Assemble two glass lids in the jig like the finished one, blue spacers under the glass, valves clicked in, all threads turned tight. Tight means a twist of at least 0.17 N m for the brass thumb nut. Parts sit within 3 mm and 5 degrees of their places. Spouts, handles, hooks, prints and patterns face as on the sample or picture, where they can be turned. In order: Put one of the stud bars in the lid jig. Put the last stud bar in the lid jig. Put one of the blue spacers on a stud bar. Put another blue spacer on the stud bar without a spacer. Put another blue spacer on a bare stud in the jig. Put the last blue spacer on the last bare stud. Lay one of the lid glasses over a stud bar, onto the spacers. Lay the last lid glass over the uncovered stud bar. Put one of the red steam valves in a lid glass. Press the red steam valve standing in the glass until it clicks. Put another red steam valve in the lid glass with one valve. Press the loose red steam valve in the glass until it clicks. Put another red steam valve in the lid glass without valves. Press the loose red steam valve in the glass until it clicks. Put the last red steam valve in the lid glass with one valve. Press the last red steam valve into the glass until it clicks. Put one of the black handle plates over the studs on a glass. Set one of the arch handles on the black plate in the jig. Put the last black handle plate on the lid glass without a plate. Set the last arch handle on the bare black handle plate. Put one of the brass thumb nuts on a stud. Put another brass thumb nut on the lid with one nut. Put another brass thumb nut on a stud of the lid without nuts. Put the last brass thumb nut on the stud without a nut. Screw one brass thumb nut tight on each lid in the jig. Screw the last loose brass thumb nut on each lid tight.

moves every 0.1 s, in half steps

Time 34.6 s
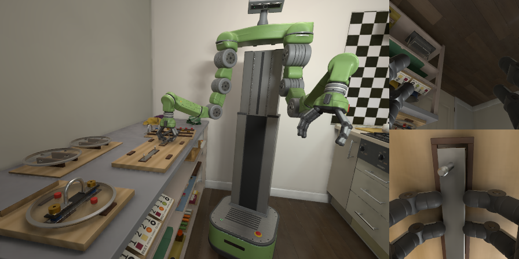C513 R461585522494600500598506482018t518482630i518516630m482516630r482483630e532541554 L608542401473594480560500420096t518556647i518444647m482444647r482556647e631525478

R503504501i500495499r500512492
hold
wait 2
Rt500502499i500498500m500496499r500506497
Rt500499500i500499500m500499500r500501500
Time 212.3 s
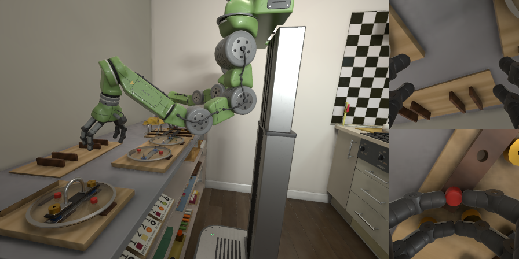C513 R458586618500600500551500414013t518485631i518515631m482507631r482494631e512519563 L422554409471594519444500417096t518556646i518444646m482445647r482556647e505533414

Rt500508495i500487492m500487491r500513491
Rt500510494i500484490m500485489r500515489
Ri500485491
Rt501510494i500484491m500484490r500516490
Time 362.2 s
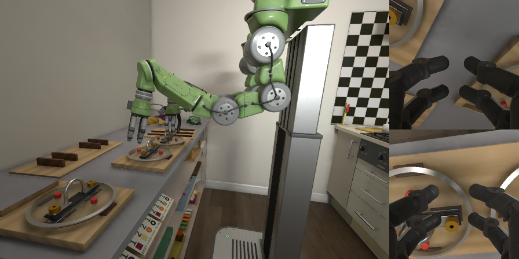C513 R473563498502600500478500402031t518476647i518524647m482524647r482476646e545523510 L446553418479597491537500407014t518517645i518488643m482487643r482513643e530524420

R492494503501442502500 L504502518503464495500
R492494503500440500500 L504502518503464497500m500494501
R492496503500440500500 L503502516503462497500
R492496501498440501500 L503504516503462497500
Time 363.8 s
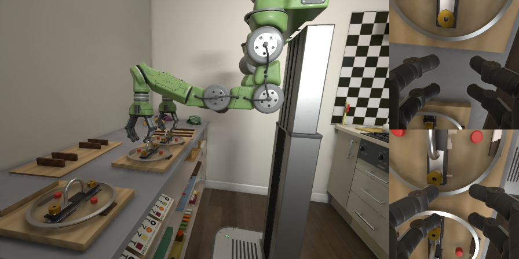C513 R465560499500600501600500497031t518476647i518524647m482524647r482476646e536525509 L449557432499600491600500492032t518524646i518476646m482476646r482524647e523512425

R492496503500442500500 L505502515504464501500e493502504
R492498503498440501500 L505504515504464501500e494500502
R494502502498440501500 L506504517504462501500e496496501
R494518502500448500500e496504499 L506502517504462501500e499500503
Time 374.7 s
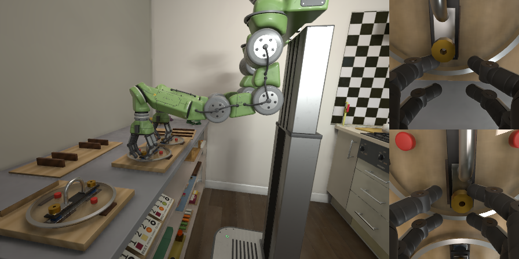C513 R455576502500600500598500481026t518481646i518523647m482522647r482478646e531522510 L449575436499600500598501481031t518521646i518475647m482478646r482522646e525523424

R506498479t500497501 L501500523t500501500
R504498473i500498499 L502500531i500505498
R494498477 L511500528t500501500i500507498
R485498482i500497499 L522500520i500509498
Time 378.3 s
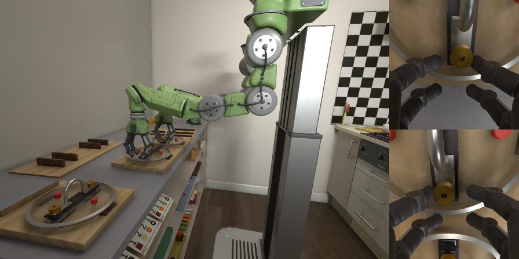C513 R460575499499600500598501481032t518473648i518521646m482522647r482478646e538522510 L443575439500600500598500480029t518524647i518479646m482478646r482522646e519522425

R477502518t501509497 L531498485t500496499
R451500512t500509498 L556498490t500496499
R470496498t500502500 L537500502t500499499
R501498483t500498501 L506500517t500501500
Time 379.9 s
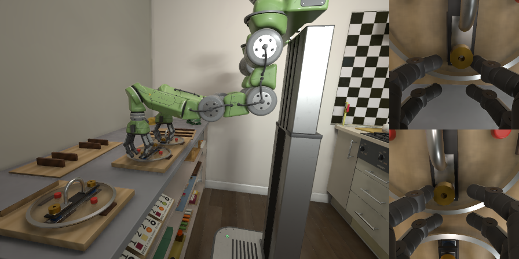C513 R461575500499600500598501481033t518472648i518522647m482522647r482478646e538521510 L443576439500600500598500480029t519524647i518479646m482478646r482522646e519522426

R477502518t500509498 L531496485t500496499
R451500512t500509498 L556498490
R470496498t500503499 L535500503t500499499
R499498484t500498500 L506502517t500501500
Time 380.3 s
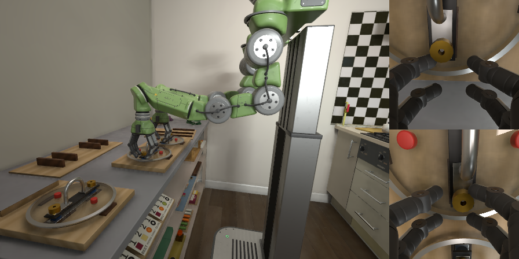C513 R455576502500600500598500481026t518481646i518524647m482522647r482478646e532520510 L449575437499600500598501481032t519521646i518472647m482478646r482522646e525524424

R505498477t500497501 L503502527
R498498475 L510500528i500507499
R489498479i500497499 L518498523i500508498
R494498483i500496499 L512500517i500510498
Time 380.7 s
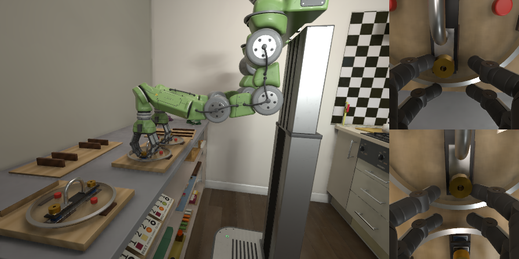C513 R454576497500600500598500481031t518478647i518525647m482522647r482478646e531519508 L450575442499600500598501481034t519522646i518472648m482478646r482522646e525523426

R529498486i500495499 L475500515i500511497
R556498490i500495499 L451500512i500511497
R535500505i500499500 L470496499i500504499
R506500519i500501500 L499498485i500498501
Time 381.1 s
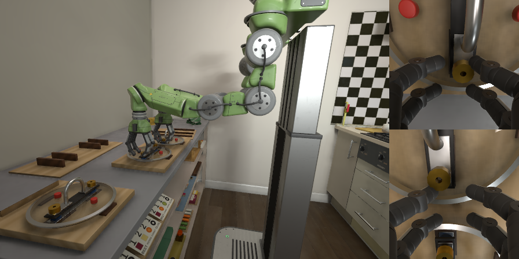C513 R460575495499600500598501481028t518476647i518520646m482522647r482478646e537521508 L444575443500600500598500480025t519523647i518483645m482478646r482522646e519522427

R501500527 L505498477i500496501
R508500529t501504499 L498498475i500496501
R519500525 L489498479t499498500
R513500521t501507498 L493498485t499497500
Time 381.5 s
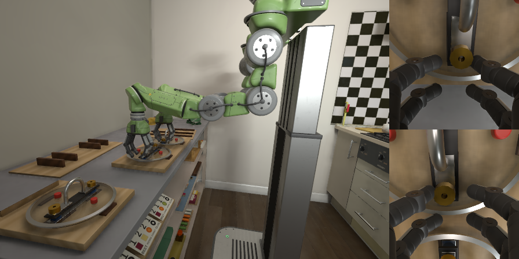C513 R461575500499600500598501481033t518473648i518522646m482522647r482478646e538521510 L443576439500600500598500480030t519525647i518479646m482478646r482522646e519522425

R477502518t501508498 L531498485
R451500512t500509498 L556498490t500496499
R470496498t500502499 L534500501t500499499
R499498484t500498500 L506500517t501501500i500503500
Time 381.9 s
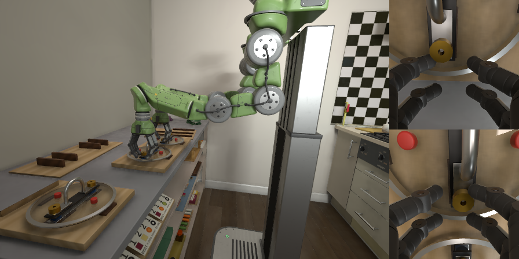C513 R455575502500600500598500481026t519481646i518523647m482522647r482478646e532519510 L449575437499600500598501481033t518521646i518472647m482478646r482522646e525523424

R506500475t500497501 L501502527i500507499
R498498475i500498500 L510500528i500508499
R487498481i500497500 L518500523i500509498
R483498487 L522500516i500510498
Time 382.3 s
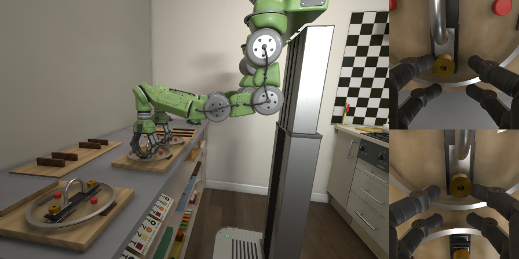C513 R454576497500600500598500481031t519478647i518525647m482522647r482478646e531519508 L450575442499600500598501481034t519522647i518472648m482478646r482522646e525523426

R489498493i500495499 L517500507i500511497
Ri500493498 Li500513497
Ri500492498 Li500513497
Ri500492498
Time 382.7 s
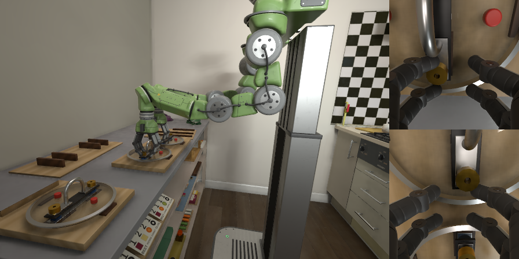C513 R453576496500600500598500481031t519478647i518525647m482522647r482478646e529518508 L451575443499600500598501480029t519522647i518477647m482478646r482522646e527523426

Ri500492498 Li500510497
R501496502i500491498
R503496501 L499500496i500505498
R528498497i500491498 L473500503i500503499
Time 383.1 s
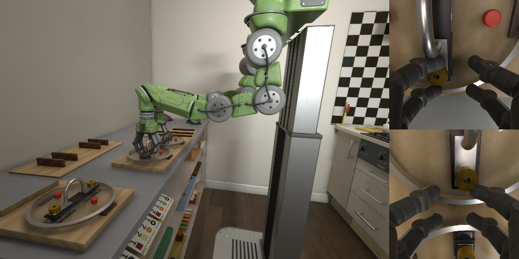C513 R453576496500600500598500481030t519478647i518524647m482522647r482478646e529518508 L451575443500600500598500480023t519522647i518483645m482478646r482522646e526523426

R558498491i500491497 L444500508i500501500
R550500498i500496499 L454498501i500496501
R515500512i500503501 L490498489i500494502
R499500523t500503499i500506502 L506498479i500494502
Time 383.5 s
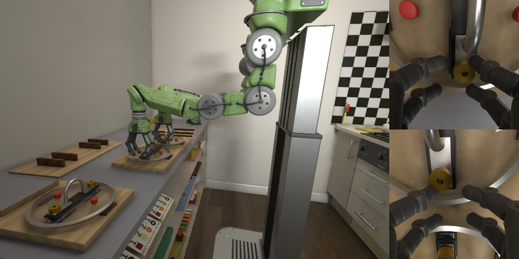C513 R460575496499600500598501481025t518475647i518517645m482522647r482478646e537521508 L444576443500600500598500480024t519523647i518483645m482478646r482522646e519521427

R505500528t500504499 L501498472i500495501
R515500527 L492498475t499498499
R522500522t500506498 L486498484t499497499i500498500
R494500519t500508498 L514498487
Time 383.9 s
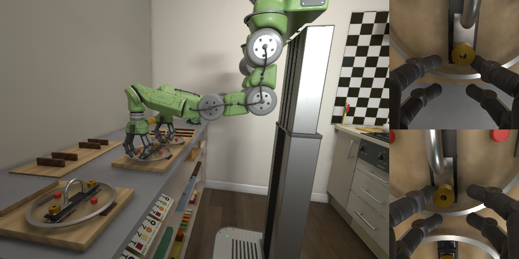C513 R461575501499600500598501481033t518473648i518522647m482522647r482478646e538521510 L442576438500600500598500480030t518524647i518479646m482478646r482522646e519521425

R455502517t500509498 L552496487t499496499
R460498505 L547498497
R490498489t500499500 L514500510t500500501
R505500477t500497501 L499500523i500505499
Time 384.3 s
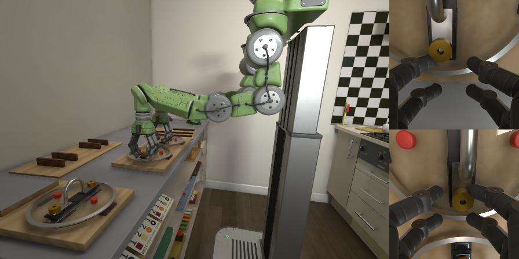C513 R455576502500600500598500481026t518481646i518523647m482522647r482478646e532519510 L449575437499600500598501481032t518521646i518473647m482478646r482522646e525522424

R502498474 L504500530t501501500i500506499
R492498477i500497499 L513500527i500508499
R486498484 L520500521i500509498
R514498487i500496499 L493500517i500511498
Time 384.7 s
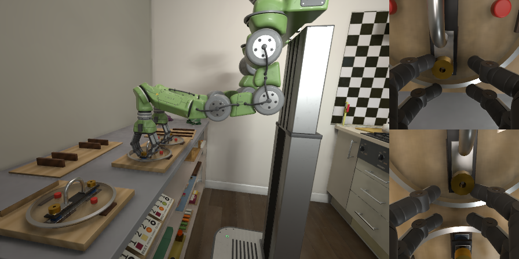C513 R454576497500600500598500481031t518478647i518525647m482522647r482478646e530518508 L450575442499600500598501481034t518522646i518472648m482478646r482522646e526522426

R552496487i500495498 L455500515i500512497
R547498497i500498499 L457498504i500508498
R515500512 L490496489i500499500
R499502523i500501501 L506498479i500496501
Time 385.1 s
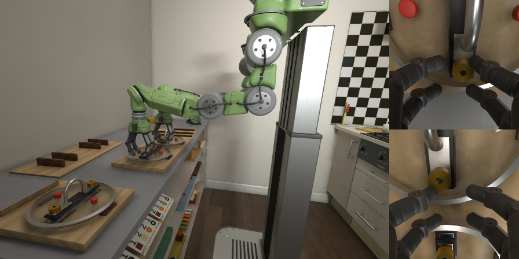C513 R460575496499600500598501481029t518476647i518521646m482522647r482478646e537520508 L444576443500600500598500481024t519523646i518483645m482478646r482522646e519520427

R504502530t501503499 L502498474i500495501
R514502529t501504499 L490498478i500497501
R520500523t501506498 L486498484
R494500519t501508498 L514498485t499496500
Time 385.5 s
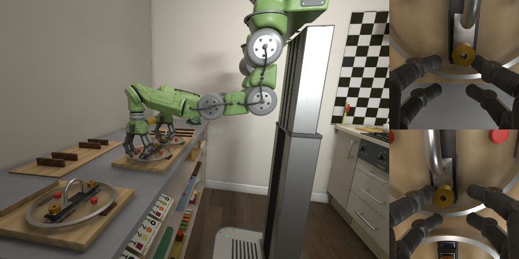C513 R461575501499600500598501481033t519473648i518522647m482522647r482478646e538521510 L442576438500600500598500480031t519525647i518478646m482478646r482522646e519521425

R455500515t500509498 L552498487
R459498503 L547498497t500498500
R490498489t500499500 L515500512
R506498479 L499500523t500501500e486502509
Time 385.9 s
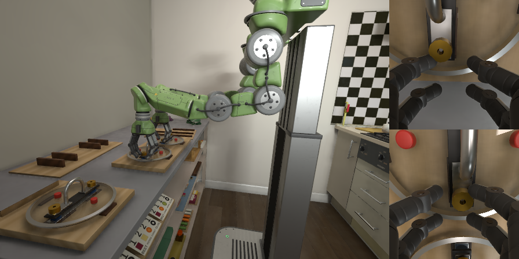C513 R455576501500600500598500481026t519481646i518523647m482522647r482478646e532519510 L449575437499600500598501481032t518521647i518473647m482478646r482522646e525522424

R502498474t500497501 L504500530t500501500i500506499e491502511
R490498478 L515500527i500507499e503502508
R484496484i500497499 L522500520i500509498e510502505
R501498491 L506500511i500510498e495500504
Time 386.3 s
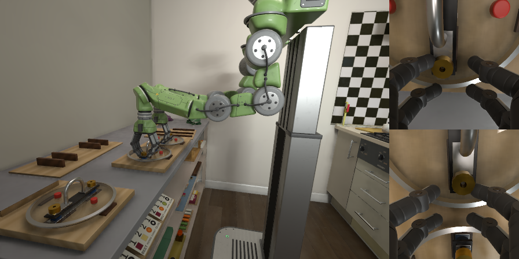C513 R454576497500600500598500481032t519478647i518526648m482522647r482478646e530519508 L450575442499600500598501481034t518522647i518472648m482478646r482522646e526522426

R525498498i500494498 L482500502i500512497e472494505
R528498501i500494498 L478500499i500511497e472494505
Ri500499500 L489498499e484496503
Ri500501501 Le494500500
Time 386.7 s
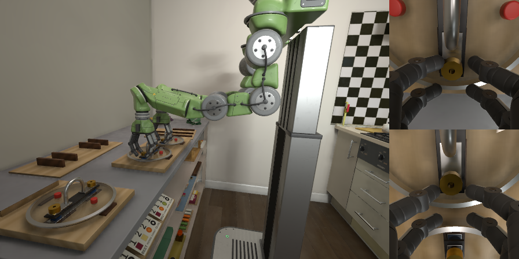C513 R457575497500600500598500481026t519478647i518520646m482522647r482478646e534520508 L447576443500600500598500480024t518522647i518482646m482478646r482522646e522522426

R503500501i500502501 Li500502499
R503500501500498500500 L504500499500498500500i500501500
R506500504500478500500 L505500496500478500500i500499500
R509502508500452500500 L508502491500452500500
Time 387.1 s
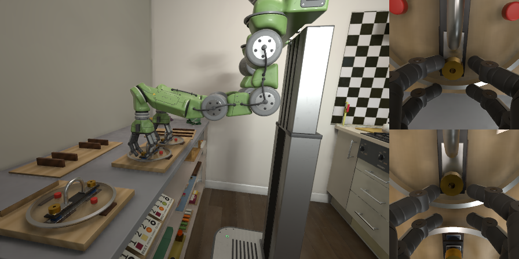C513 R457576497500600500599500487028t519478647i518522647m482522647r482478646e534520508 L447576442500600500599500486024t518522647i518482646m482478646r482522646e522521426

R511502509500438500500 L511502488500438500500i500499500
R512502511501436502500t500502500i500498500m500498500r500501500 L511502490500436500500t500498500m500501501r500499501
R509502508501456502500t500506500i500495500m500495500r500505500 L509502495500456500500t500494500i500499501m500504501r500496501
R505500503500482500500i500495500 L504500499500482500500i500499501m500504500r500495500
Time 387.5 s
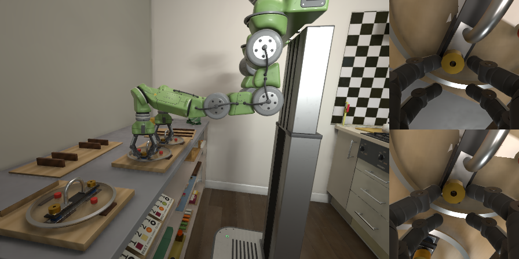C513 R459577499499600500596501528024t519480647i518520647m482520647r482479646e536523509 L449576440500600500596500527025t518520647i518479646m482479647r482521647e524520425

Rt500506500i500495500m500495500r500505500 Lt500495500m500506500r500494500
Rt500504499i500496499m500496499r500503499 Lt500497499i500504499m500504498r500495498
Rt500515494i500479491m500481492r500519492 L503498501t500490496i500515495m500514495r500487495
Rt500524487i500466481m500470483r500530483 Lt500484492i500525489m500522489r500478489
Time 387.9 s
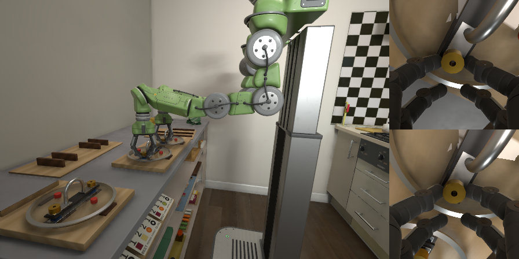C513 R459576499500600500596500529019t519483647i518518647m482512645r482487645e536523509 L449576440500600500596500529020t518516647i518480646m482486645r482514645e524520425

Rt500522489i500468484m500476487r500525487 Lt500482491i500526488m500522489r500478489
R503498501500502500500t500520491i500471487m500485493r500515493 Lt500483492i500525489m500514493r500486493
R498498501500522500500t499518492i500473488m500487494r500513494 L498496501500522500500i500524490m500512494r500488494
R496498499500548500500t499517493i500474489m500488495r500512495 L496496499500548500500
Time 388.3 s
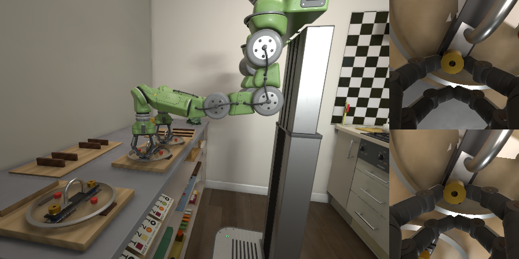C513 R459577499500600500597500523016t519485646i518517646m482505642r482495642e535523509 L448577440500600500597500523017t518515646i518481646m482495642r482506642e524520425

R494498500500562500500t500516493i500476489m500489495r500510495 L492496501501564502500t500484493
R492498501500564500500t501515494i500477491m500491496r500509496 L492496501501564502500
R494498502501544502500t501514495i500479492m500492497r500508497 L496496501500544500500
R500498500501518502500t500513495i500480492m500493497r500507497 L501496502500518500500
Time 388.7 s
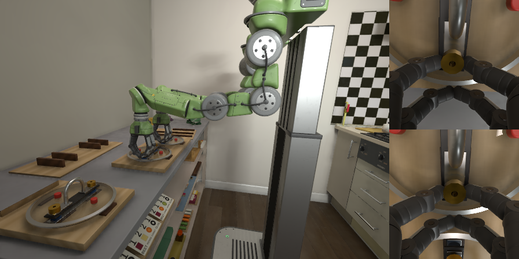C513 R457577499500600501598500483017t519484646i518518647m482506643r482494642e534520509 L446577440500600500598500482017t518515646i518481646m482495642r482506642e522521426

Rt500512495i500481492m500494497r500506497
Rt500511495i500483493m500496498r500504498 Lt500485493i500523490m500511495r500489495
R503498501500502500500t500510496i500484494m500497499r500503499 L503496501500502500500
R499498503500528500500i500485495m500498499r500502499 L499496503500528500500
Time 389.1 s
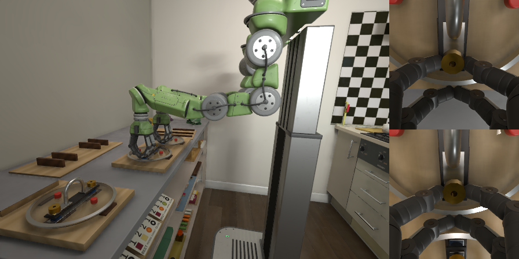C513 R457577499500600501598500481017t519484647i518517647m482506643r482494643e534520509 L446577440500600500598500480017t518515646i518481646m482494642r482506642e522521426

R495498504500556500500t500511496i500484494m500497499r500503499 L493496504500556500500
R495498504498550501500 L496496506500550500500
hold
L503496503i500522491m500510495r500490495
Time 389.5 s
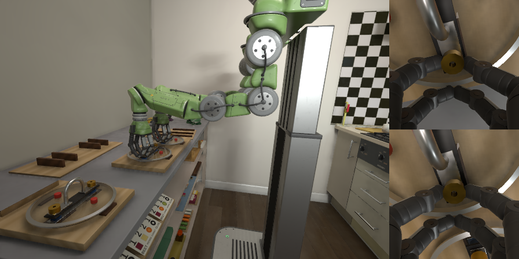C513 R456577499500600500588500453017t518484647i518517647m482506643r482493643e533518509 L445577441500600499588500453017t518515646i518481646m482494642r482506642e521522426

hold
Rt500509497i500487496r500503499
Rt500504499i500494499m500499500r500501500
Rt500499500i500501500m500501500r500499500
Rr500499500
Rt500498500i500502500m500502500r500498500
Rt500498500i500502500m500503500r500497500
Rt500496499i500504499m500506500r500494500
